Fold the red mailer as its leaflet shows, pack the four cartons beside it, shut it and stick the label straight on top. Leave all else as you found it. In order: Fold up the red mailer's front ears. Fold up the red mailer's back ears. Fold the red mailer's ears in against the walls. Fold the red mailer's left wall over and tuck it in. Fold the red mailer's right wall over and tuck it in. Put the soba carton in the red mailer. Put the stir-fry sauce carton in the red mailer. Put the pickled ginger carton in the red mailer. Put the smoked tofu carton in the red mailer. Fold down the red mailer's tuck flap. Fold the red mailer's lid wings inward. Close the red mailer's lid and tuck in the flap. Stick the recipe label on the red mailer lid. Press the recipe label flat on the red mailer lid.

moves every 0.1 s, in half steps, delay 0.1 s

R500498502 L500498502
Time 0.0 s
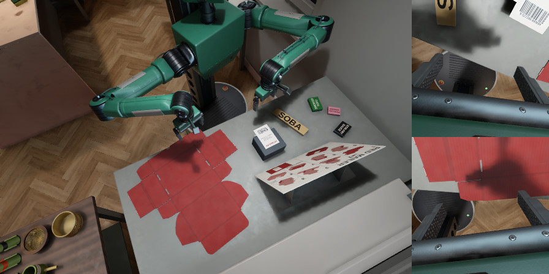C563 R463717368500600501423500436110e374684385 L550727408500600500424500435110e613683475

R500496502 L500496502
R500490504e502492500 L500492504e500494498
R500482504e502484500 L500484504e500486500
R500476504e502476500 L500476504e500480498
R500470502e502470498 L500470502e500474498
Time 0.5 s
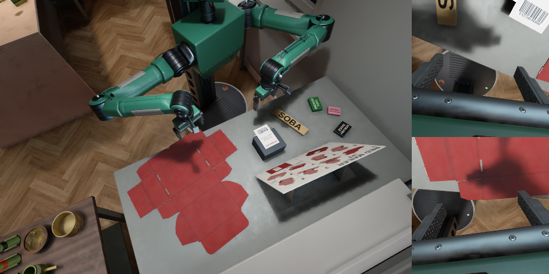C563 R463715368500600501423500436110e374681385 L550725408500600500424500435110e613680475

R500464502e502464498 L500464502e500466498
R500460502e502458500 L500460502e500462498
R500454504e502456500 L500454504e498460498
R500448504e504456500 L500448504e498458498
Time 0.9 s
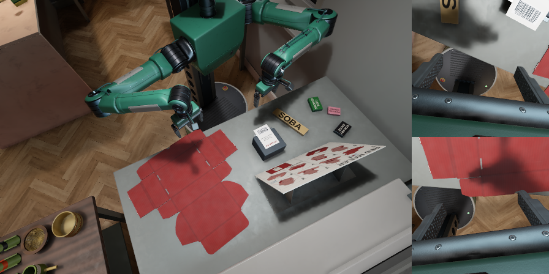C563 R463707368500600501423501436110e374672385 L550717408500600500424500435110e613671475

R500452502e502460498 L500454502e498462498
R500460502e502460498 L500462502e500464498
R500460502e502458500 L500460502e500462498
R500460504e502460500 L500460502e500464498
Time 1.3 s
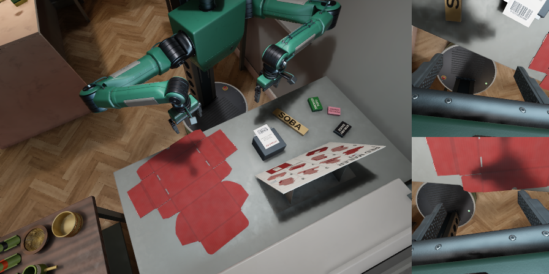C563 R463697367500600501423501436110e375663385 L550707408500600500424500435110e613662475

R498462504e502462500 L500462504e500466498
R498460504e502460500 L500460504e500464498
R500460502e502460498 L500460502e500462498
R500458502e502458498 L500458502e500462498
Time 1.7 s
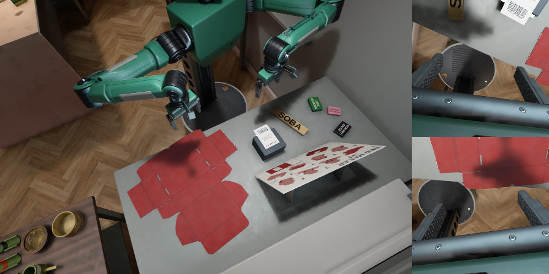C563 R462688368500600501423500436110e375655385 L550699408500600500424500435110e613654475

R500456504e502454500 L500456504e500460498
R500454504e502454500 L498454504e498458498
R500456504e502458498 L498456504e498460498
R500458502e502458498 L500460502e500462498
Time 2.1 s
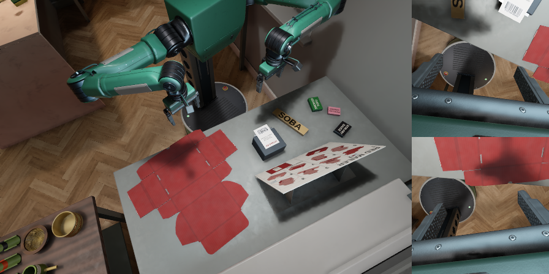C563 R463679368500600501423500436110e375646385 L550689408500600500424500435110e613645475

R500456502e502454498 L500458502e500460498
R500452504e502452500 L500454502e500456498
R500452504e502452500 L500452504e498456498
R500460504e502460500 L500458504e500462498
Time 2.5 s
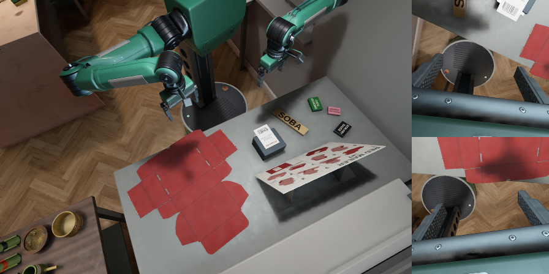C563 R463669368500600501423501436110e375636385 L550680408500600500424500435110e613635475

R500462504e502462498 L500462504e500464498
R500458504e502458498 L500458502e500462498
R500454502e502454500 L500454502e500458498
R500456504e502456500 L500458504e500460498
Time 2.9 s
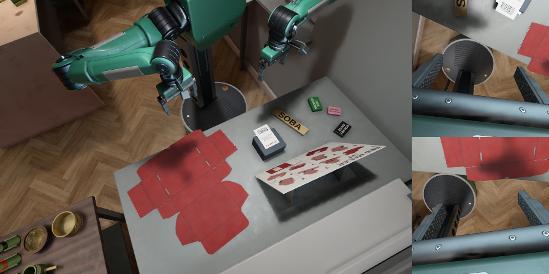C563 R463661368500600501423500436110e375627385 L550671408500600500424500435110e613626475

R500456504e502458500 L500458504e500462498
R500458504e502460500 L500460504e500462498
R500460502e502460498 L500460504e498462498
R500460504e502458498 L500458504e500462498
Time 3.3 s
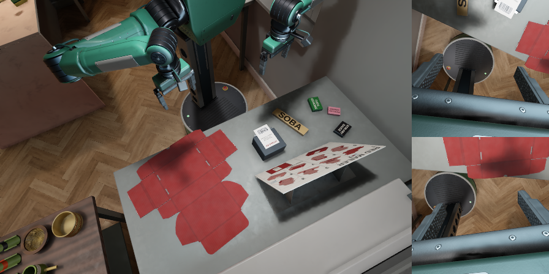C563 R463652368500600501423501436110e375618385 L550662408500600500424500435110e613617475

R500456504e502456500 L500456504e500460498
R500456504e502458500 L500458504e498462498
R498464504e502464500 L500466504e498470498
R500468504e502468498 L500468502e500472496
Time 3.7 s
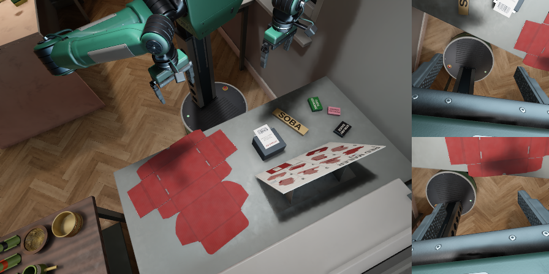C563 R463643368500600501423501436110e375610385 L550653408500600500424500435110e613609475

R500462502e502462498 L500462502e500466496
R500456502e502454500 L500456502e500458498
R500456504e502456500 L500458504e498460498
R501462506e502462498 L501464506e500466498
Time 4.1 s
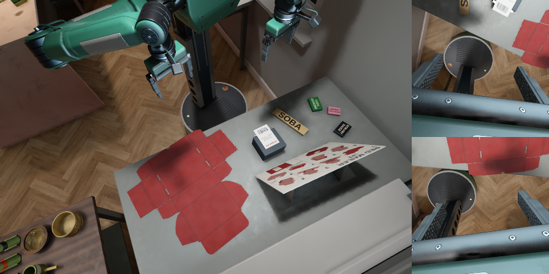C563 R463635367500600501423501436110e375601385 L550645408500600500424500435110e613600475

R500466504e502462498 L500466504e500466498
R500470502e500462500 L500470502e500466498
R500476504e500470500 L500476504e500476498
R500482504e502482498 L498482504e500486498
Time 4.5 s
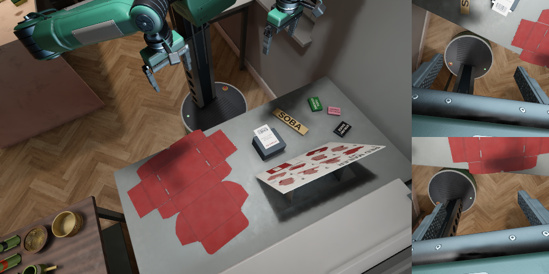C563 R463628367500600501423500436110e374594385 L550638408500600500424500435110e613593475

R500488504e502490498
L500496504
hold
hold
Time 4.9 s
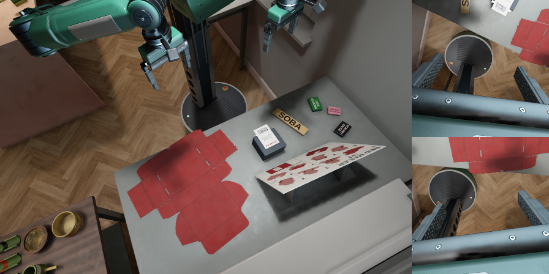C563 R463627367500600501423500436110e374593385 L550637408500600500424500435110e613592475

L500496504
hold
B500498500
B501493499
R498498502 B501485499
B502477498
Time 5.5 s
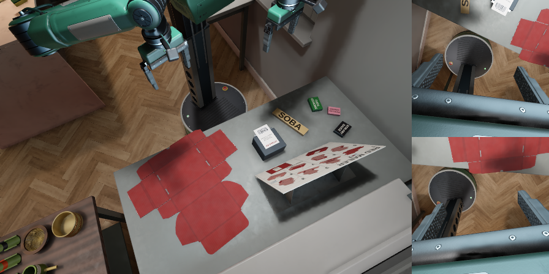C563 R462626367500600501423500436110e372593383 L549637407500600500424500435110e610592473

B502470497
B503463496
B503457496
B504452496
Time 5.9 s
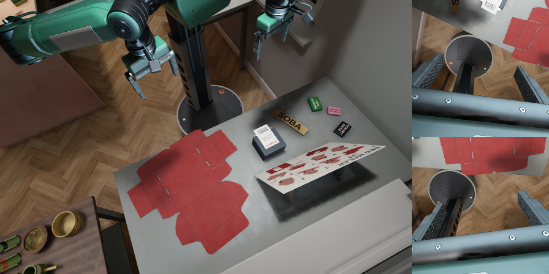C563 R449627356500600501422500437110e359593373 L537637396500600500423500436110e599592460

B504447495
B504443494
B504440494
B505438494
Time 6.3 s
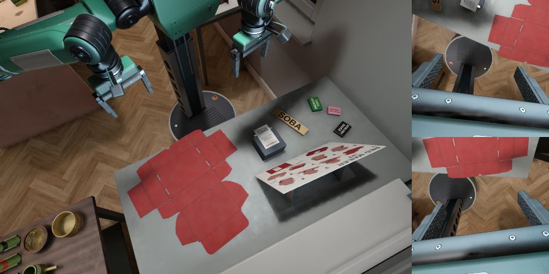C563 R430627340500600501421500438110e339593358 L518637378500600500422500437110e580592441

B505437494
B505436494
B505438495
B505439494
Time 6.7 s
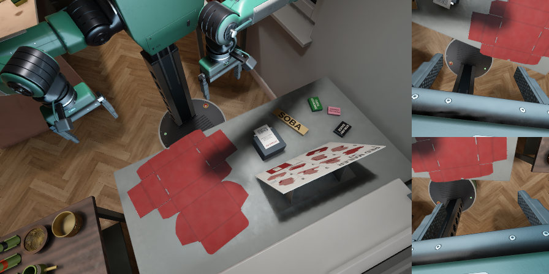C563 R406627321500600501420501440110e316593341 L495637358500600500421500439110e559592420

B504442494
B504445495
B504450496
B503455496
